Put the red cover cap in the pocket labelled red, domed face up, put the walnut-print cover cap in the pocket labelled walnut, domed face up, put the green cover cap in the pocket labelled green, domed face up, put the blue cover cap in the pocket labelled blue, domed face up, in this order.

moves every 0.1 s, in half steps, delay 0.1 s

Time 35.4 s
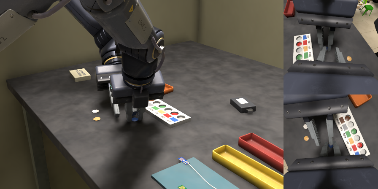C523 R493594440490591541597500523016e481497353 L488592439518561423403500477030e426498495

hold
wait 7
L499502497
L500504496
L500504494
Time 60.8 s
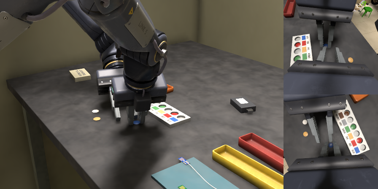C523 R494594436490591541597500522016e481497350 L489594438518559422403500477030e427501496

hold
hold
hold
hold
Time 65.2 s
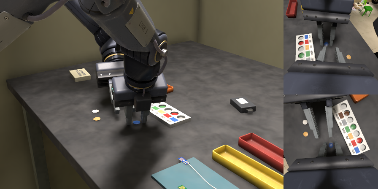C523 R494594436490590541597500523021e480497350 L489590442518560422403500477030e424498496

R499500502481500494500 L514492519484500496500
R497498503474500494500 L508492512488500497500
R498500499474500494500 L506496507493500497500
R498500499484500496500 L503498503496500499500
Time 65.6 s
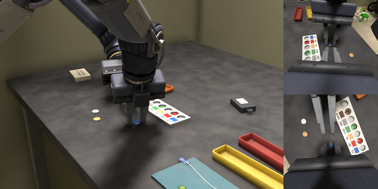C523 R494594436493596528597500523022e478493359 L492588445519551416403500477014e425503501

hold
hold
hold
hold
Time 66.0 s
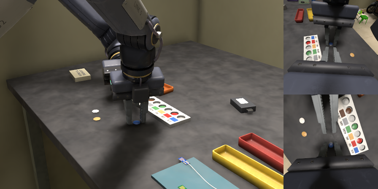C523 R494594436494597524597500522022e477493361 L492588446520550416403500477014e425503501

hold
hold
R498500499
hold
hold
R498500499 L498498499500500500505
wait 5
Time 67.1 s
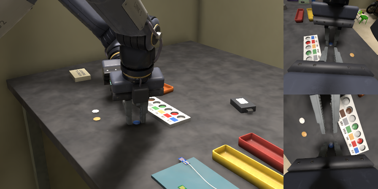C523 R494595436494597524597500522022e477493361 L492588446520550416403500477019e425503501

R498498499500500500478
hold
hold
hold
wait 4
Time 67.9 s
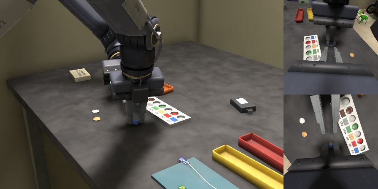C523 R494594436494597524597500522016e477493361 L492588446520550416403500477019e425503501

L499500497500500500497
hold
hold
L498498499
R499498497
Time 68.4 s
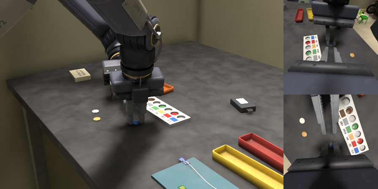C523 R494594436494597524597500522016e477493361 L492588446520550416403500477016e425504501

R499494497
R497488501508500501500
R496480505522500504500
R498474506531500508500
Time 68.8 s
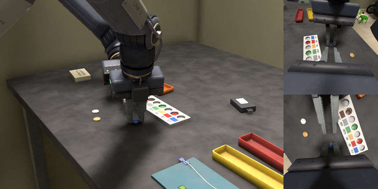C523 R494593437494596527597500523016e477493360 L492588446520550416403500477016e425503501

R498472506536500508500
R498476506534500507500 L500500494
R499478504530500506500 L502504484
R499484502519500506500 L504506474
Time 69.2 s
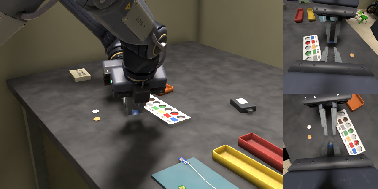C523 R494587438488585551597500522016e480497344 L492589444520550416403500477016e426504501

R497492501 L503508471
R497498501502500501500 L503508475
L504508480
L502504486
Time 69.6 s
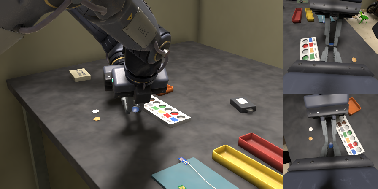C523 R494587438487583554597500522016e480498342 L494591439519550416403500477016e428505499

L500498494
L499492497
L499492497
R498498499
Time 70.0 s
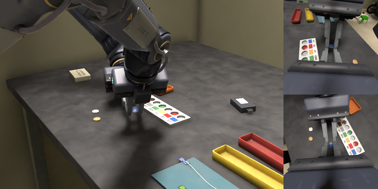C523 R494587438487583554597500522016e480498342 L494590438520550416403500477016e428505499

hold
L498498499
hold
hold
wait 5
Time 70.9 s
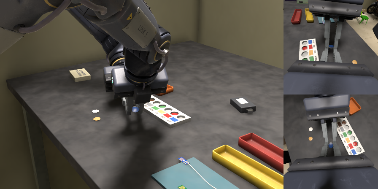C523 R494586438487583554597500522016e480498342 L494590438520550416403500477016e428505499

hold
hold
hold
hold
hold
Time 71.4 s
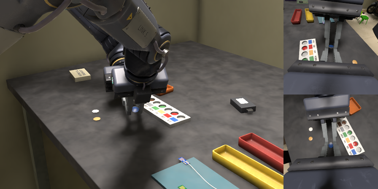C523 R494587438487583554597500522016e480498342 L494590438520550416403500477016e428505499

hold
hold
hold
hold
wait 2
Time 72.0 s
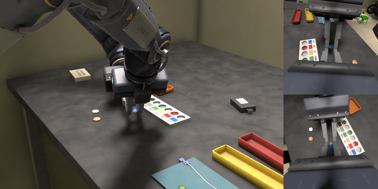C523 R494587438487583554597500522016e480498342 L494590438520550416403500477016e428505499

hold
hold
hold
hold
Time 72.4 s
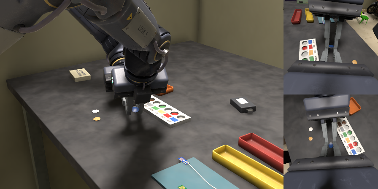C523 R494587438487583554597500522016e480498342 L494590438520550416403500477016e428505499

hold
hold
hold
hold
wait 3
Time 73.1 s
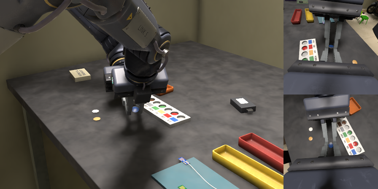C523 R494587438487583554597500522016e480498342 L494590438520550416403500477016e428505499

hold
hold
hold
hold
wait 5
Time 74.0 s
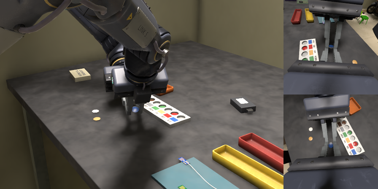C523 R494587438487583554597500522016e480498342 L494590438520550416403500477016e428505499

hold
hold
hold
L498498499500500500484
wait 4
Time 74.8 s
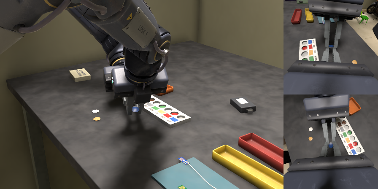C523 R494586438487583554597500522016e480498342 L494590438519550416403500477010e428505499

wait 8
R497500497 L499498502
R498500495 L499498504
R499500493 L497498507
R499500491 L496500509
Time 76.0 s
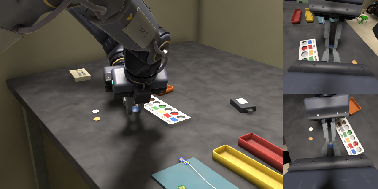C523 R494586438487583555597500522016e480498341 L494590438519550416403500478010e428505499

R500500489 L497500512
R503500488 L497500514
R503500488
hold
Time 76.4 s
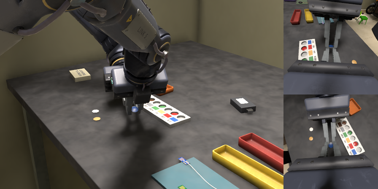C523 R494586438487582556597500523016e480499341 L493590438519549415402500478010e428505499

L498500514
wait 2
R504500484 L498500516
L497500518
R504500484 L497500518
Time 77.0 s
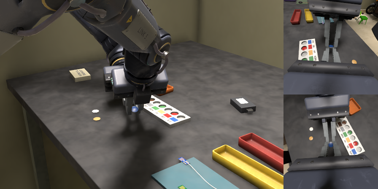C523 R494587436487583555597500522000e480498340 L493590440520550416403500477010e427505500

R500498494 L497500507
hold
R498498499
R498498499500500500524 L498498499
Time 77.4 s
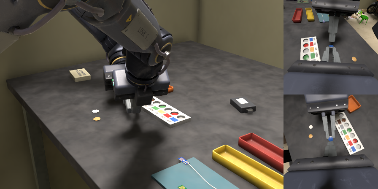C523 R494586435487583554597500522000e480498339 L493590441520550416403500477010e427505500

hold
hold
hold
hold
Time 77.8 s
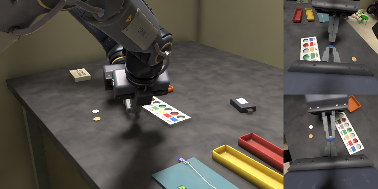C523 R494586435487583554597500522007e480498339 L493590441519550416403500477010e427505500

hold
hold
hold
hold
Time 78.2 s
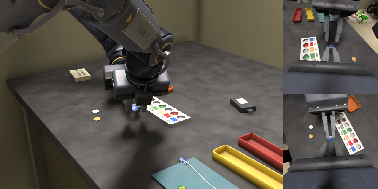C523 R494586435487583554597500522024e480498339 L493590441519550416403500477010e427505500

hold
hold
R496498509510500502500
R494496519524500505500
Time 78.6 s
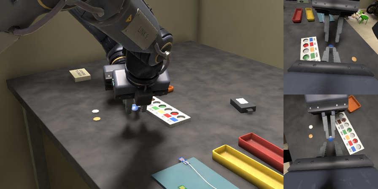C523 R494586435487583555597500522024e480498339 L493590441519550416403500477010e427505500

R494496519522500504500
R496498516
R494500515
R496502511
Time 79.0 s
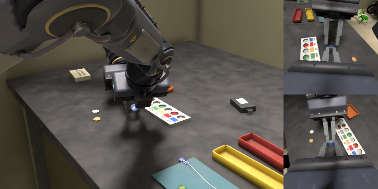C523 R494586440485576564597500523024e482504336 L493590441519550416403500477010e427505500

hold
hold
hold
hold
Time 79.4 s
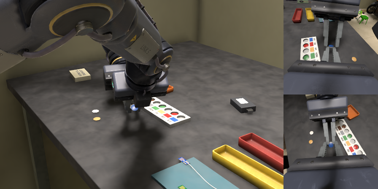C523 R493586440485576564597500522024e483504337 L493590441519550416403500477010e427505500

hold
R498500499
R497502501
hold
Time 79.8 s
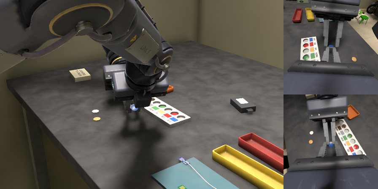C523 R493587440485576564597500522024e483504337 L493590441519550416403500477010e427505500

hold
hold
R498500499500500500476
hold
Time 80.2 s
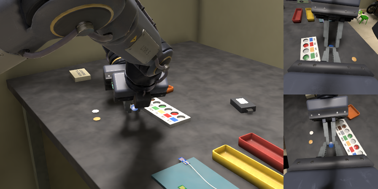C523 R493587441485576564597500522024e483505337 L493590441519550416403500477010e427505500

hold
hold
hold
hold
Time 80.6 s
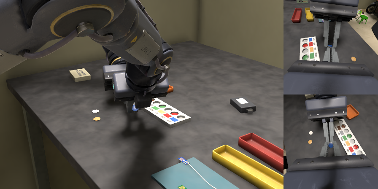C523 R493587440486576564598500522016e483504337 L493590441519550416403500478000e427505500

R498498499
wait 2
L496496509
R498500499498500499500 L493492517500500500522
R499502497493500497500 L493490523
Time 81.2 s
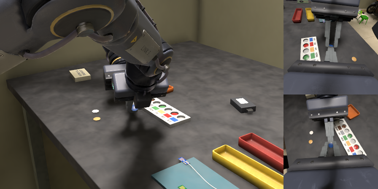C523 R493587440485576564597500522016e483504337 L493590442519550416403500477000e426504500

R499506497484500496500 L494490521
R500514496474500494500 L494494515
R498518495466500493500 L496496505
R499518493461500491500
